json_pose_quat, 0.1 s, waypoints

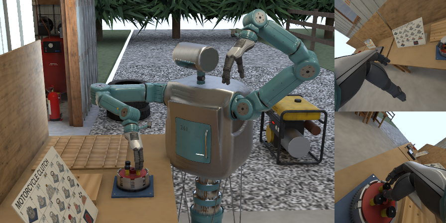R 463 -44 108, 6 7 -100, 64 76 9, 27, tips 14 26 124, 24 67 125, 6 67 125. L 325 306 496, 0 0 -100, -100 0 0, 96, tips 15 12 123, 21 -106 124, 4 -106 125. Base. Camera 1563 1000 776, -75 -60 -28, -63 78 0
{"right": {"position": [0.463, -0.044, 0.108], "rotation": [0.018, 0.340, 0.939, 0.044], "gripper": 0.027, "thumb": [0.014, 0.026, 0.124], "index": [0.024, 0.067, 0.125], "middle": [0.006, 0.067, 0.125]}, "left": {"position": [0.325, 0.306, 0.496], "rotation": [0.001, 0.707, -0.707, -0.001], "gripper": 0.096, "thumb": [0.015, 0.012, 0.123], "index": [0.021, -0.106, 0.124], "middle": [0.004, -0.106, 0.125]}, "base": [0.000, 0.000, 0.000]}

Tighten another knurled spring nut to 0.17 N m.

{"right": {"position": [0.462, -0.044, 0.119], "rotation": [0.016, 0.303, 0.952, 0.040]}, "left": {"position": [0.325, 0.306, 0.495], "rotation": [0.000, 0.707, -0.707, 0.000]}, "base": [0.000, 0.000, -0.001]}
